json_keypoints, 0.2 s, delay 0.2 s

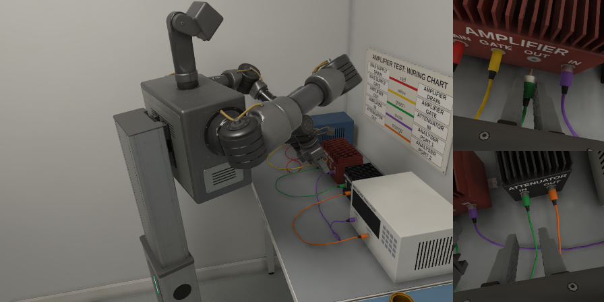R 519 -44 143, 41 -16 -90, -36 -93 0, 26. L 617 86 57, 54 -21 -81, -36 -93 0, 13. Base. Camera -294 -930 836, 38 81 -45, 88 -47 -11
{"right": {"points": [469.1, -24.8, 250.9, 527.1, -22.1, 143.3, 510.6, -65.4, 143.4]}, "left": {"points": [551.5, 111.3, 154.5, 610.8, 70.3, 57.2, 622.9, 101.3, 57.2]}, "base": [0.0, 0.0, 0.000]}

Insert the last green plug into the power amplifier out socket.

{"right": {"points": [469.0, -24.6, 250.9, 527.0, -21.9, 143.3, 510.5, -65.2, 143.4]}, "left": {"points": [554.7, 111.3, 154.4, 616.5, 76.6, 57.0, 623.7, 95.2, 57.0]}}
